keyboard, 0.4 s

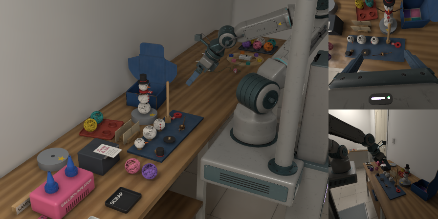R 114 695 1619, -55 82 19, 33 0 94, 110. Base. Camera 952, 0 46 89, 100 1 0

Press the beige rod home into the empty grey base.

> a11 f2 w7 k1 e2 l2 x40
